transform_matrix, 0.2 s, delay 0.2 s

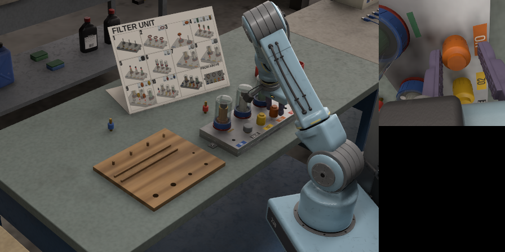R 19 -480 909, -17 -10 -98, -48 88 0, 39. Base. Camera 802 1040 1918, -26 -80 -55, -96 29 4
matrix: -0.861 -0.481 -0.166 0.019 -0.471 0.877 -0.096 -0.480 0.192 -0.004 -0.981 0.909; gripper: 0.039
base: 0.000 0.000 0.000

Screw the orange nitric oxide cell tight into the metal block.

matrix: -0.634 -0.764 -0.121 0.024 -0.749 0.646 -0.149 -0.477 0.192 -0.004 -0.981 0.909
